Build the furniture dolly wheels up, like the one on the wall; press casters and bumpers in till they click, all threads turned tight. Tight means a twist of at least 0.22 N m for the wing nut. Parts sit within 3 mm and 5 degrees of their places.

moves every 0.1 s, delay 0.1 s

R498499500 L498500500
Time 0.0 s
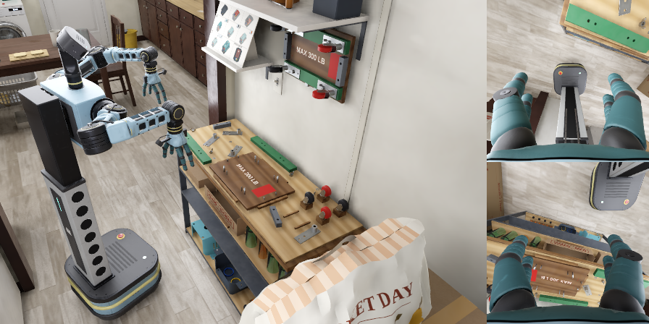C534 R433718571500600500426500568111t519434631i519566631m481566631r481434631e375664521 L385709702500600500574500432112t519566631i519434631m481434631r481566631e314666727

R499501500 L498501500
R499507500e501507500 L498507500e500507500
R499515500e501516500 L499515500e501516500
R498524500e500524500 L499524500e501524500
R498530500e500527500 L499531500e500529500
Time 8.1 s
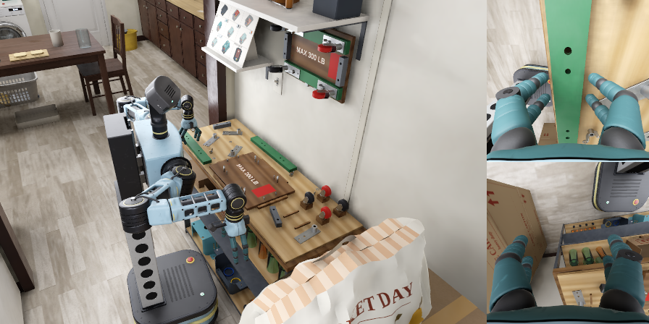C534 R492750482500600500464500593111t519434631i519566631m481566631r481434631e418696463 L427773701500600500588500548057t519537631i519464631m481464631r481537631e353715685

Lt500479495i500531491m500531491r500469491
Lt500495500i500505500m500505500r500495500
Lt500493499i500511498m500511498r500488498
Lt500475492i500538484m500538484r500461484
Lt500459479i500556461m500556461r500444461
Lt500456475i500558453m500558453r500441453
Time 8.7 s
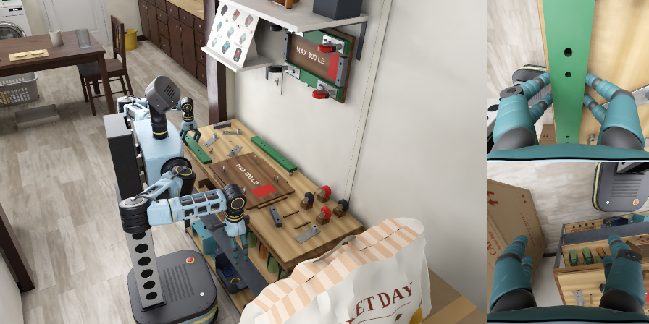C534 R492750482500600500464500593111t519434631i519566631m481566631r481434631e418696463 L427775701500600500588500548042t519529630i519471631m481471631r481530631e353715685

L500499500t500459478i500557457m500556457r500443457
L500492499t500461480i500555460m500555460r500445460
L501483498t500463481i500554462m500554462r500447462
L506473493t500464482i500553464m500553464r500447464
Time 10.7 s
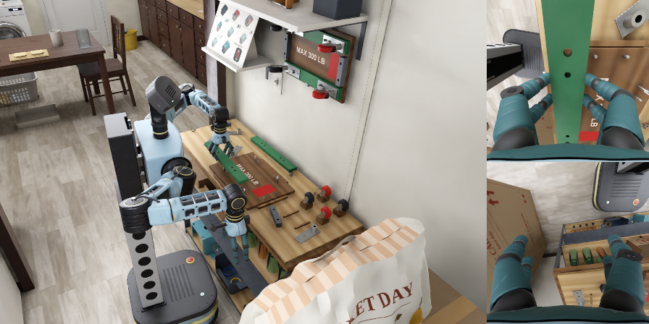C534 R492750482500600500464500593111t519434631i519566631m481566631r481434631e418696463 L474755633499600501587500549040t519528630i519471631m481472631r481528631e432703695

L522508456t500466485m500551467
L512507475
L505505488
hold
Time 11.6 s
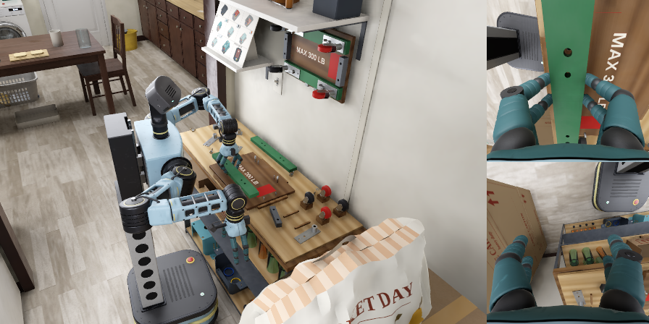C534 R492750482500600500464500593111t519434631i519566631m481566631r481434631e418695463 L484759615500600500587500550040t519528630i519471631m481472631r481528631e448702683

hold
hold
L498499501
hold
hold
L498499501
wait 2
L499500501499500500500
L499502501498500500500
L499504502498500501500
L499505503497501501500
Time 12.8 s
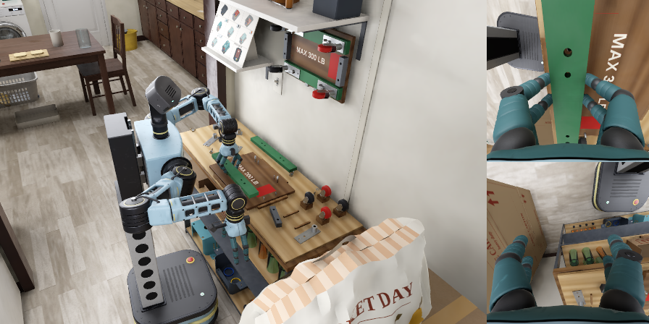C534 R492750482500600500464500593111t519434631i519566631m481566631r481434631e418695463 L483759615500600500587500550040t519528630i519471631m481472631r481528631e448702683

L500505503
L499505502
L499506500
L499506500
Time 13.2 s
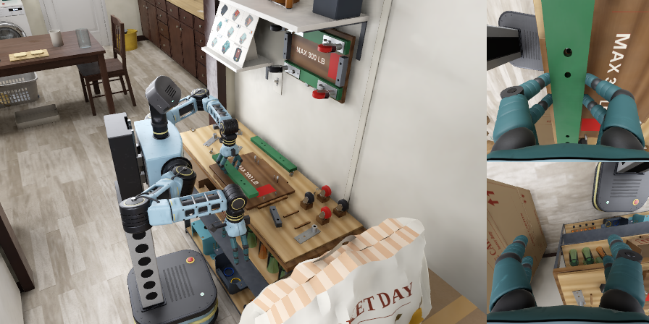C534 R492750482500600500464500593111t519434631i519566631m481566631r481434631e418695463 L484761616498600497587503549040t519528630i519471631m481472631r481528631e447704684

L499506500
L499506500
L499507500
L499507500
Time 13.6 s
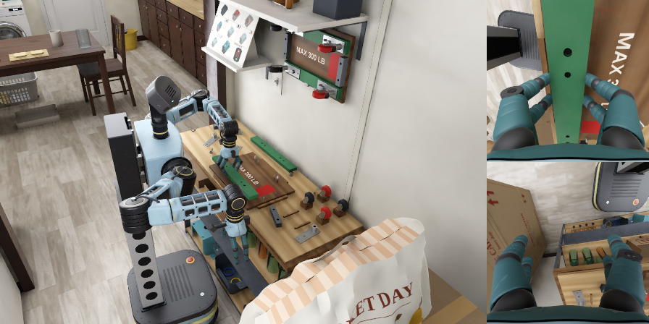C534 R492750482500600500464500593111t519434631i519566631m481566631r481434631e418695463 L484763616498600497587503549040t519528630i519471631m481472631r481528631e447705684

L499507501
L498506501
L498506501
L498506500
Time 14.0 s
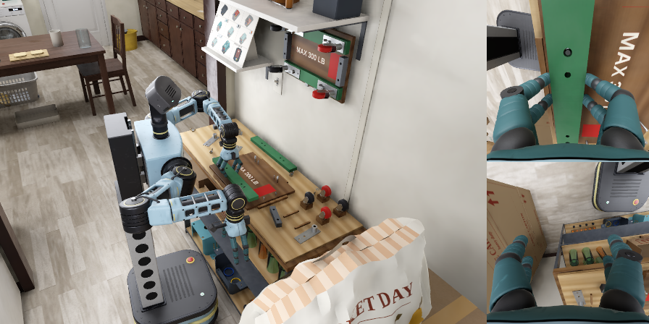C534 R492750482500600500464500593111t519434631i519566631m481566631r481434631e418695463 L484766616498600497587503549040t519528630i519471631m481472631r481528631e448706684

L499506500
L499506500
L499506500
L499507501
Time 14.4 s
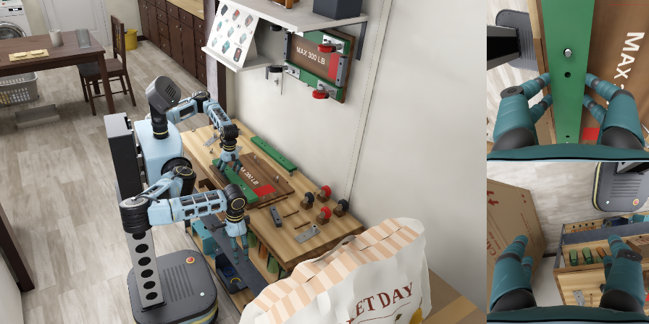C534 R492750482500600500464500593111t519434631i519566631m481566631r481434631e418695463 L484768616499600497587503549040t519528630i519471631m481472631r481528631e448707684

L499507501
L499507501
L499505500
hold
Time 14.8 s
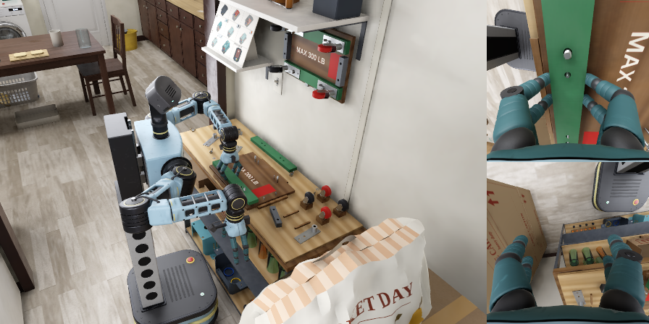C534 R492750482500600500464500593111t519434631i519566631m481566631r481434631e418695463 L484770616498600497587503549040t519528630i519471631m481472631r481528631e448708684

hold
hold
R508501506500488500500t500512500i500488500m500488500r500512500 Lt500482495i500531488m500530488r500470489
R517503512500476500500 Lt500501500i500501500m500501500r500501500
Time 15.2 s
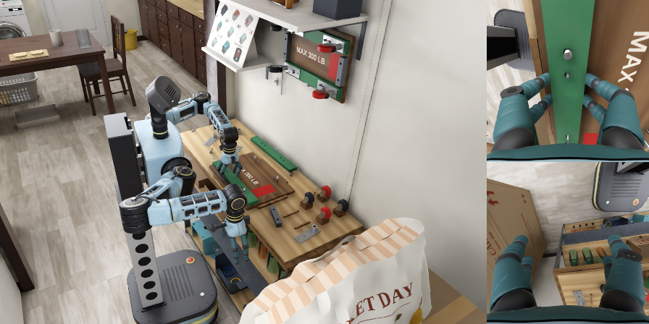C534 R492750482500600500464500593111t519434631i519565631m481565631r481435631e418695463 L484771616499600498587502549041t519528630i519471631m481471631r481528631e448708684

R530506519500460500500t500511500i500489500m500489500r500511500 Lt500502500i500498500m500498500r500502500
R538508524500449500500t500510499i500490499m500490499r500510499 L499501501t500504500i500496500m500496500r500504500
R543509527500442499500t500511500i500490500m500490500r500510500e559514488 Lt500505500i500495500m500494500r500505500
R545509528500439499500t500511500i500489500m500489500r500511500e562517492 Lt500506501i500495500m500494500r500506500
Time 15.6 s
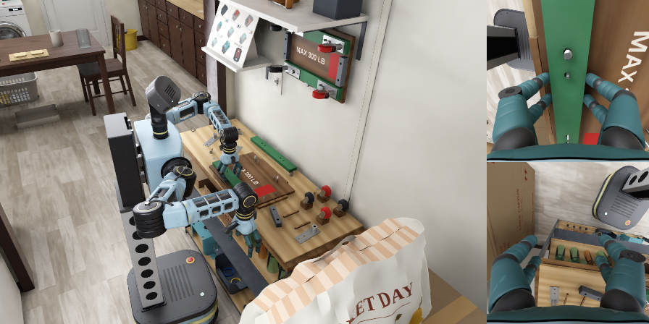C534 R502752488499600500428499569084t519450631i519551631m481551631r481449631e429696459 L484771616499600497587502549048t519532630i519468631m481468631r481532631e448709684

R545509529500438499500t500512500i500489500m500489500r500511500e563519497 Lt500503501m500496500r500504500
R545509529500437499500t500511500i500489500m500489500r500511500 Li500498500m500499500r500502500
R545509529500437499500t500511500i500489500m500489500r500511500
R545509529500437499500t500505500i500490500m500490500r500510500 L499498500
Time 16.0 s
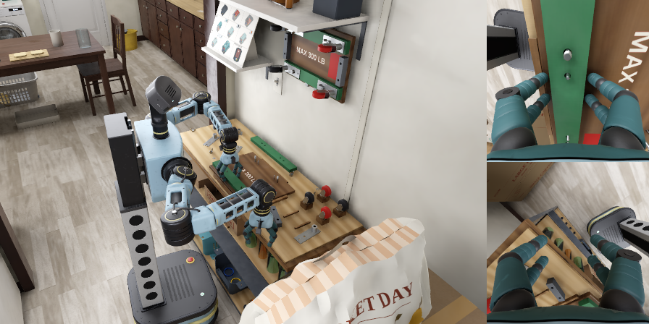C534 R517755496499600500400499507058t519464631i519538631m481538631r481462631e449702457 L484771616499600497587503549056t519536631i519464631m481464631r481536631e448709684

R546509529500438499500t500504500i500495500m500495500r500505500 L499491500
R546509528500438499500 L498483500
R546509528500438499500t500508498i500490498m500490498r500510498 L498478502
R545509528501438499500t500501500i500498500m500498500r500502500 L496477507
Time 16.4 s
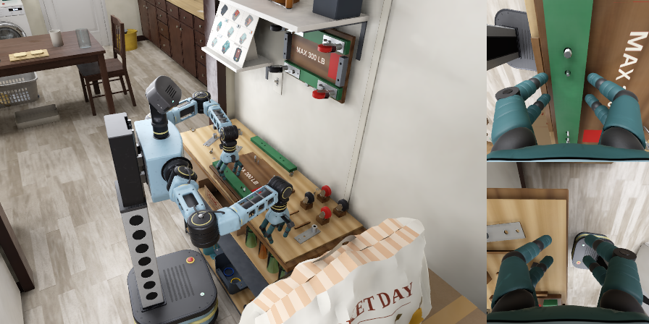C534 R532758505499600500419499441046t519470631i519532631m481532631r481468631e468708461 L484768616499600497587503549056t519536631i519464631m481464631r481536631e448708684

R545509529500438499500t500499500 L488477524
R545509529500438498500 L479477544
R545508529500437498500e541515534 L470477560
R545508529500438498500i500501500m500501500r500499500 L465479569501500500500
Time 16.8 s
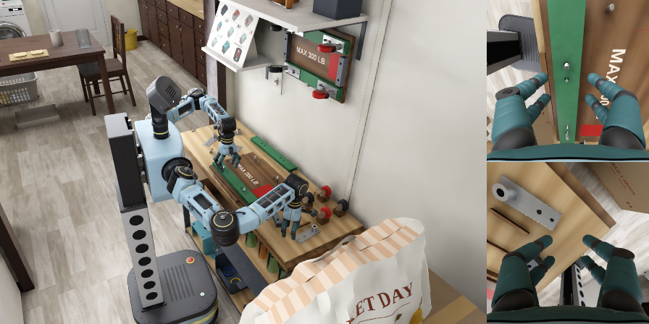C534 R547762514499600500475500403043t519470631i519529631m481529631r481471631e484716470 L480761624499600497587502549056t519536631i519464631m481464631r481536631e442705689

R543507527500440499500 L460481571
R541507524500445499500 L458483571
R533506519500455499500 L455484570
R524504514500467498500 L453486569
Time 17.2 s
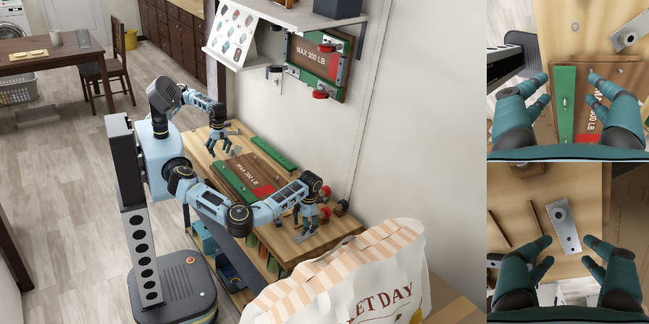C534 R561764523499600500539501408043t519470631i519530631m481530631r481470631e496719482 L468755647500600497587502549056t519536631i519464631m481464631r481536631e418705701

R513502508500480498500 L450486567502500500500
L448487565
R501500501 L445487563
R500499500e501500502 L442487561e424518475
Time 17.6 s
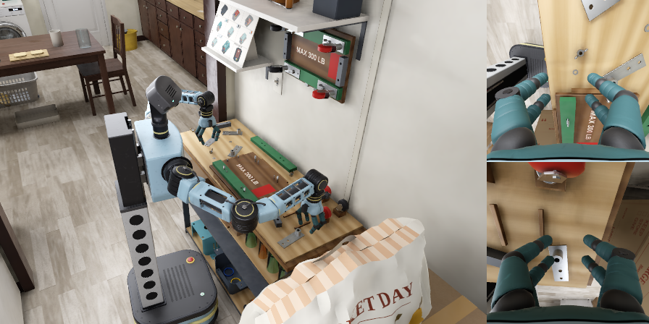C534 R566765525500600500559500419043t519470631i519530631m481530631r481470631e500720488 L453750668501600498587500549056t519536631i519464631m481464631r481536631e389709703

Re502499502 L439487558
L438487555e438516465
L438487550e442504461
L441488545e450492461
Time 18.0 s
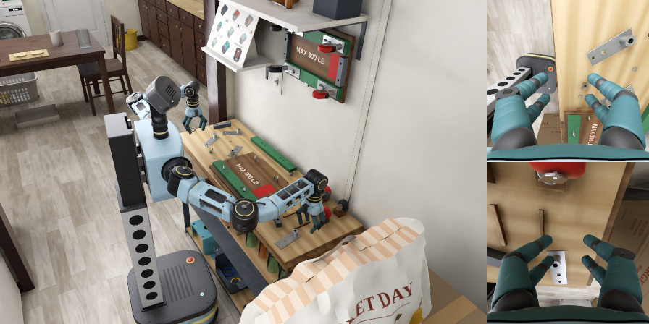C534 R566765526500600500559500420043t519470631i519530631m481530631r481470631e500720488 L435746687501600498587500549056t519536631i519464631m481464631r481536631e364715694

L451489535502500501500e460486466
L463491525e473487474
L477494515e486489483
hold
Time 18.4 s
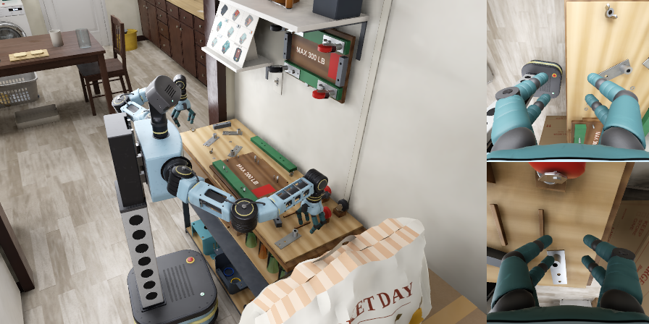C534 R566765525500600500559500419043t519470631i519530631m481530631r481470631e500720488 L420743698501600499587500549056t519536631i519464631m481464631r481536631e350712682

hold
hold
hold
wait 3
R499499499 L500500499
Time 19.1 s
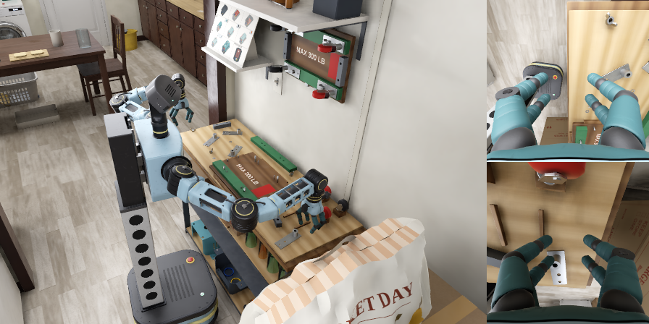C534 R566765526500600500559500419043t519470631i519530631m481530631r481470631e500719488 L418742699500600500587500549056t519536631i519464631m481464631r481536631e348711680

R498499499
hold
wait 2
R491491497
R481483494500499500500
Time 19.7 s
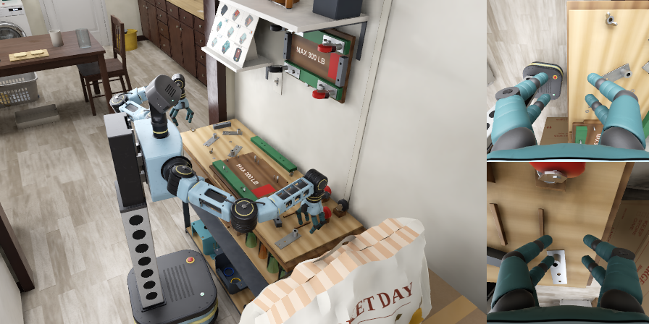C534 R566765525500600500559500419043t519470631i519530631m481530631r481470631e500719488 L418742699500600500587500549056t519536631i519464631m481464631r481536631e348711680

R467476489500498500500
R459477485500497501500
R460486486
R466498488500498501500
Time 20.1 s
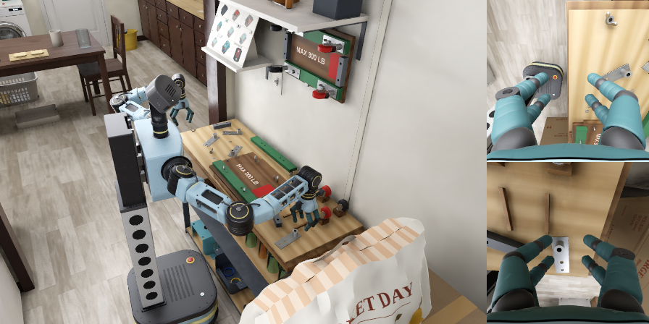C534 R558759523501600500561499420043t519470631i519530631m481530631r481470631e495717481 L418742699500600499587500549056t519536631i519464631m481464631r481536631e348711680

R473517491
R479533492500499501500
R485544494
R490546496
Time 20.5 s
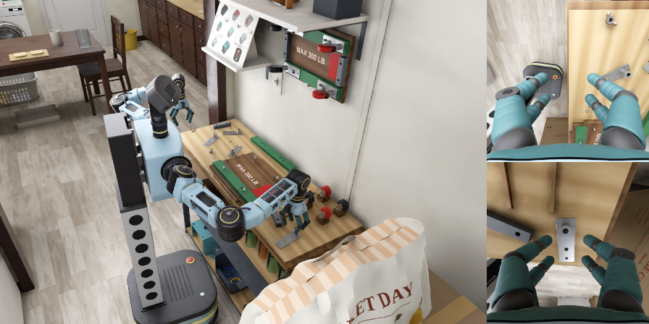C534 R549762520500600500562499422044t519470631i519530631m481530631r481470631e488716474 L418742699500600499587500549056t519536631i519464631m481464631r481536631e348711680

R495536498
R497523499t500506500i500493500m500493500r500507500
R499511500t500512500i500487500m500487500r500513500
Rt500512500
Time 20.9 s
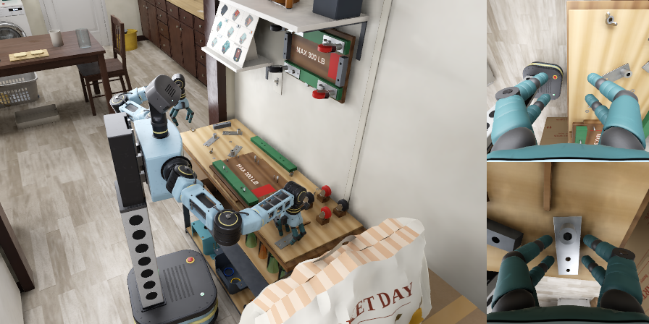C534 R547775519500600500562500422042t519471631i519529631m481529631r481471631e486718472 L419742699500600500587500549056t519536631i519464631m481464631r481536631e348711680

Rt500503499i500494498m500494498r500506498
Rt500506498i500488496m500488496r500511496
Rt500506498i500488496m500488496r500512496
R499500499t500507499i500488497m500488497r500511497
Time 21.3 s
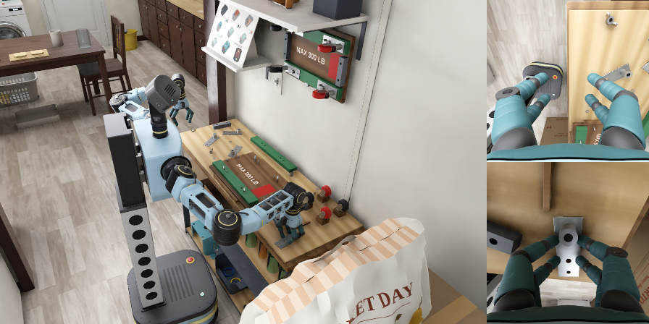C534 R546775519500600500562500422022t519481630i519519630m481519630r481481630e486718472 L418742699500600500587500549056t519536631i519464631m481464631r481536631e348711680

R499494499t500508498i500487496m500487496r500513496
R499488500i500486496m500485496r500514496
R497483504500503500500t500509497i500484495m500484495r500515495
R491481511500509500500t500510497i500483494m500483494r500516494
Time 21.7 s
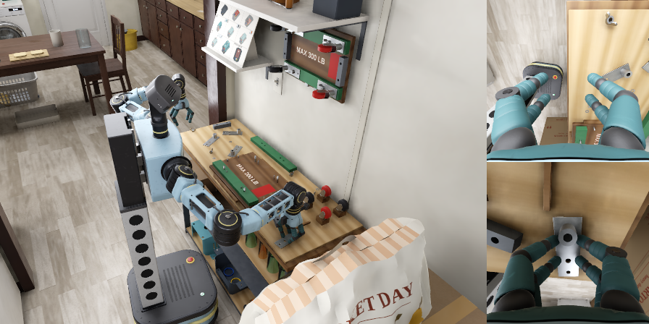C534 R546774519500600500562500422021t519481631i519519631m481519631r481481631e486718472 L419742699500600500587500549056t519536631i519464631m481464631r481536631e348711680

R479480528500523500500t500511496i500482493m500482493r500518493
R467479545500537500500t500512496i500481492m500480492r500519493
R459479557500547500500t500513495i500479491m500479491r500520491
R455481563500552500500t500514495i500478491m500478491r500521491
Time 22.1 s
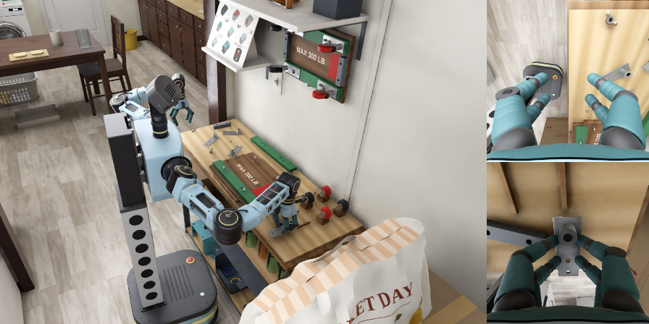C534 R540768528500600500540500408021t519481631i519519631m481519631r481482631e487718473 L418742699500600500587500549056t519536631i519464631m481464631r481536631e348711680

R453483564500554500500i500477490m500477490r500523490
R452485565501555500500t500515494i500476489m500476489r500524489
R452486565501556500500e529507537
R452487566501555500500
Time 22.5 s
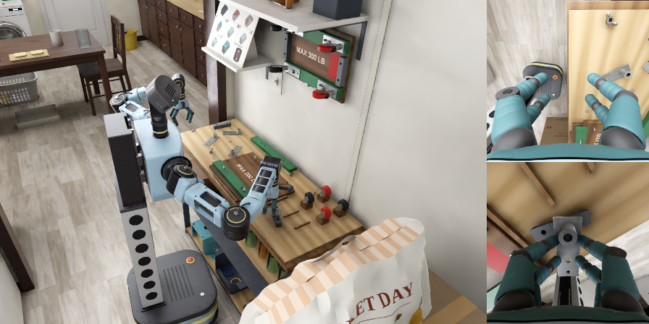C534 R526762549500600500481500402021t519481631i519519631m481519631r481482631e493720479 L418742699500600500587500549056t519536631i519464631m481464631r481536631e348711680

R452489566501555501500
R453491564501554501500e529500553
R459495554501546501500e523497547
R469499541500535500500e517494539
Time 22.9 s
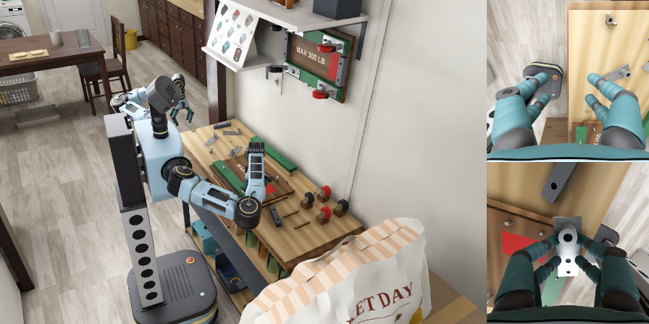C534 R511759570500600500428500430021t519481631i519519631m481519631r481482631e503722494 L418742699500600500587500549056t519536631i519464631m481464631r481536631e348711680

R481501524500521500500e509500525
R490502512e504502513
R496501504501504501500e501502504
hold
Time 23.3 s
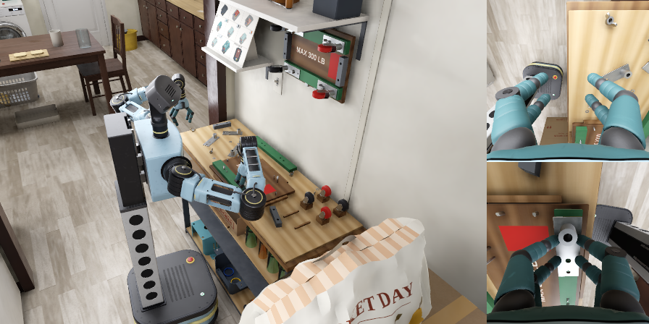C534 R505760579500600499414500450021t519481631i519519631m481519631r481482631e508721504 L418742700500600499587500549056t519536631i519464631m481464631r481536631e348711680

hold
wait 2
R500500499
R500501498
R500502498
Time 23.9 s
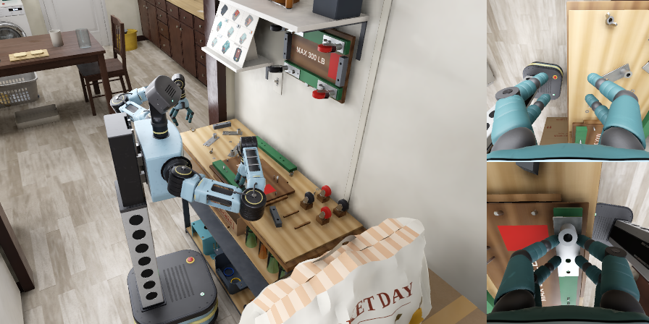C534 R505760579500600500413500450021t519481631i519519631m481519631r481482631e508721504 L418742700500600499587500549056t519536631i519464631m481464631r481536631e348711680

R500504498
R500505499
R500506499
R499506499
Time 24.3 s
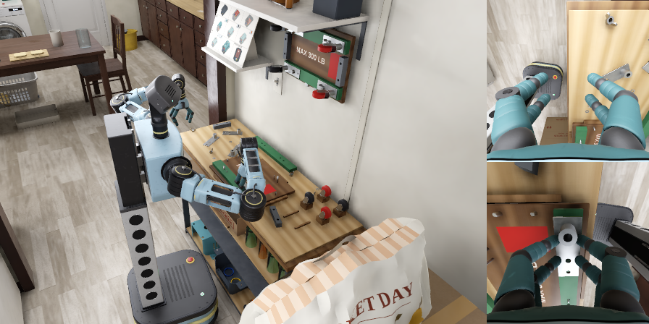C534 R505761579500600500413500450021t519481631i519519631m481519631r481482631e507722504 L418742699500600499587500549056t519536631i519464631m481464631r481536631e348711680

R499507498
R499507499
R499507499
R499507499
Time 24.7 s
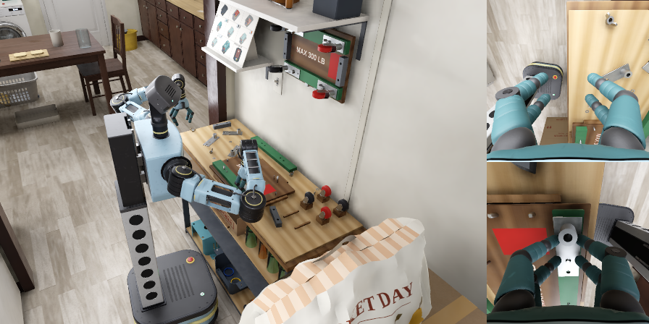C534 R505764579499600500413500450021t519481631i519519631m481519631r481482631e507723503 L418742699500600499587500549056t519536631i519464631m481464631r481536631e348711680

R499506499
R499505499
hold
R500501499
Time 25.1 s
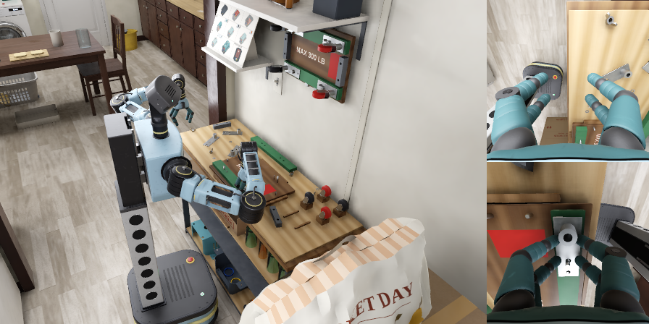C534 R505766579499600500413500450021t519481631i519519631m481519631r481482631e507724503 L418742699500600499587500549056t519536631i519464631m481464631r481536631e348711680

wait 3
Rt500509496i500483493m500483493r500516493
Rt500498499i500499498m500499498r500501498
Rt500490501i500510500m500510500r500490500
Rt500488501i500512500m500512500r500488500
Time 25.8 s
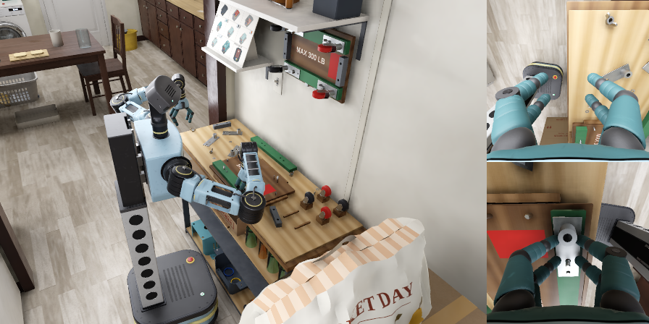C534 R505766579499600500413499450022t519480630i519519630m481519631r481481630e507724503 L418742700500600499587500549056t519536631i519464631m481464631r481536631e348711680

Ri500512501m500512501
R499500499t500496500i500506500m500506500
Ri500502500m500502500r500498501
R499499499
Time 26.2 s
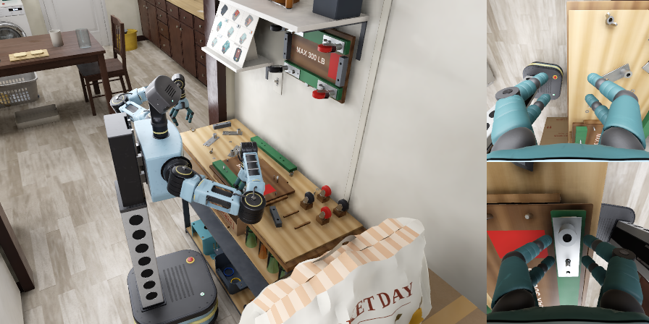C534 R505766579500600500413500450044t519470631i519530631m481530631r481470631e507724503 L418742699500600499587500549056t519536631i519464631m481464631r481536631e348711680

R499491499
R500482499t500505500i500495500m500495500r500505500
R500474498
R503471496500501500500t500501500i500499500m500499500r500502500e503480499
R512477485500504500500t500505499i500492498m500492498r500509498e498478488 Le500498499
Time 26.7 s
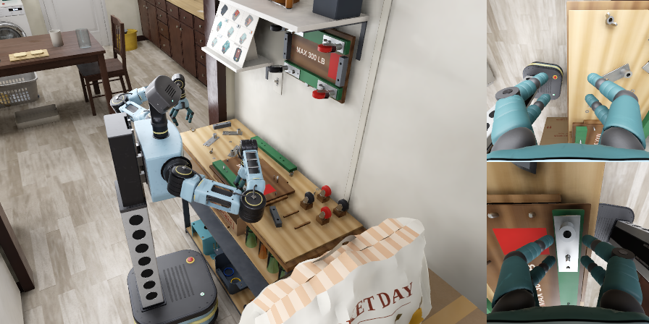C534 R505762579500600500413500450038t519473631i519527631m481527631r481473631e507722504 L418742699500600499587500549056t519536631i519464631m481464631r481536631e348711680

R525485473500508500500t500501500i500499500m500499500r500501500e492482474
R540496459500513500500t500507499i500491498m500490498r500510498
R550504448500516500500t500499501i500501501m500501501r500498501
R556511443500518500500i500502501
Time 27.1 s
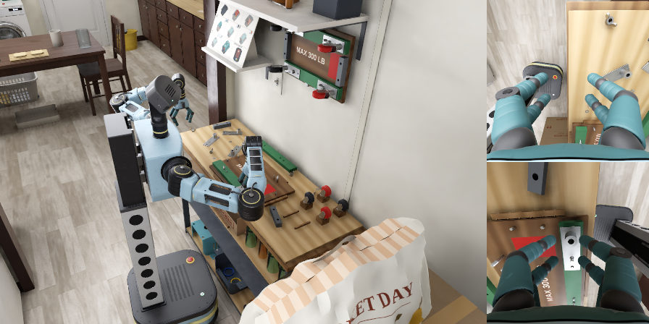C534 R511756572500600500410500456031t519476631i519523630m481523630r481477631e505717497 L418742700500600499587500549056t519536631i519464631m481464631r481536631e348710680

R556515442500518499500m500504501
R547517451499515499500
R536516462499511499500r500499500
R521513476499507499500
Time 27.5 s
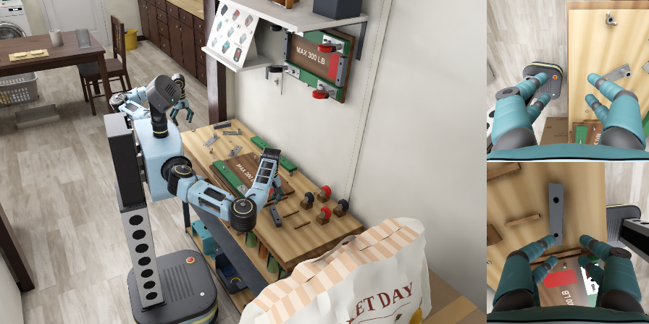C534 R529760555499600501403499475033t519475632i519525631m481524631r481476631e498717485 L418742699500600499587500549056t519536631i519464631m481464631r481536631e348710680

R511508488
R504504495
hold
hold
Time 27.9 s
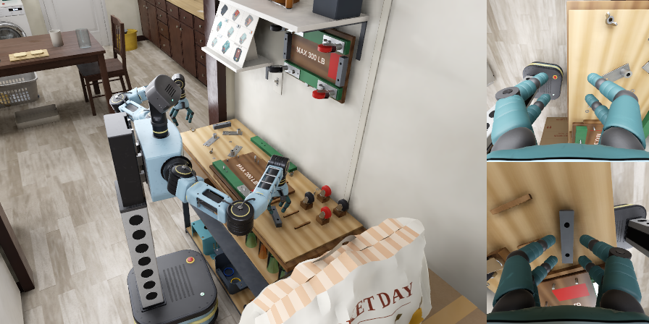C534 R534764549500600500402500481034t519475632i519525631m481525631r481475631e497717483 L418742699500600500587500549056t519536631i519464631m481464631r481536631e348710680

hold
R499514500
R499527501
R499532501
R500527500t500506500i500494500m500494500r500506500
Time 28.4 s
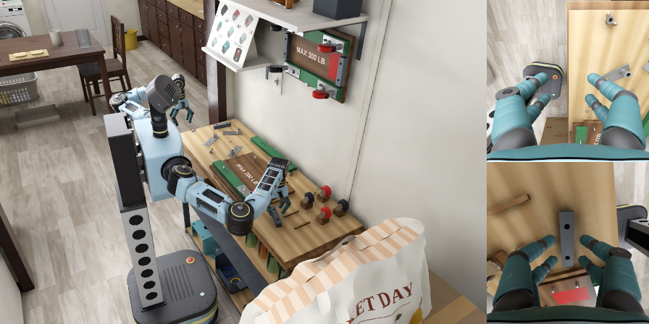C534 R534767549500600500402500481034t519475632i519525631m481525631r481475631e496718483 L418742699500600500587500549056t519536631i519464631m481464631r481536631e348710680

R500516500i500489500m500489500r500511500
R499508499t500506499i500493500m500493500r500506500
Rt500507500i500495500m500495500r500506500
Rt500509497i500488496m500488496r500513495
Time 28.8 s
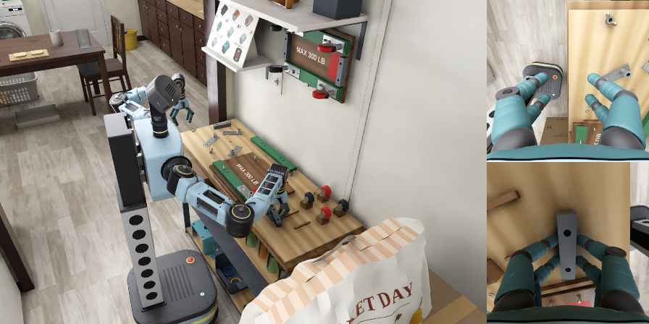C534 R535774549500600500402500480022t519480632i519518631m481518631r481481632e496720483 L418742699500600500587500549056t519536631i519464631m481464631r481536631e348710680

Rt500523489i500466481m500466481r500535480
R499500499t500534477i500452461m500452461r500548460
R499495500t500533479r500547462
R499489501500502500500i500453461
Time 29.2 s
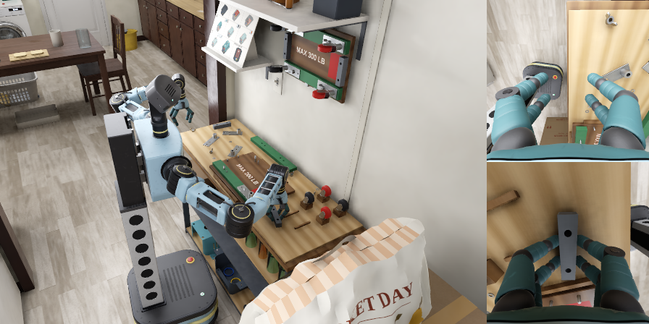C534 R535774549500600500402500480017t519484630i519517631m481517631r481484631e496720483 L418742699500600499587500549056t519536631i519464631m481464631r481536631e348710680

R498481510500512500500t500534477i500450455m500451455r500548457
R496477521500524500500i500450453m500450453r500549455
R494476534500540500500t500535477
R493476544500552500500e521497532
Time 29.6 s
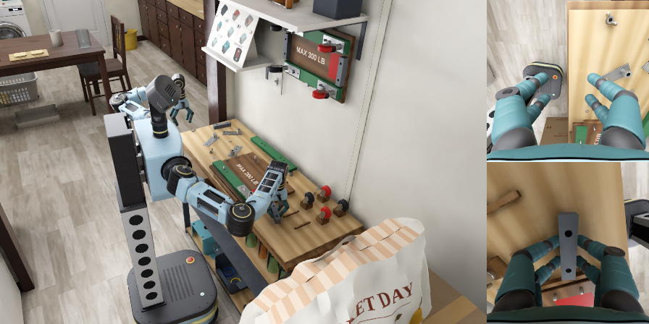C534 R534770551500600500400500491016t519484630i519517631m481517631r481484630e498720484 L418742699500600500587500549056t519536631i519464631m481464631r481536631e348710680

R492479550501559500500t500535476i500450452m500450452r500549454
R492482551501561500500
R492488549501559500500
R492495543500553500500
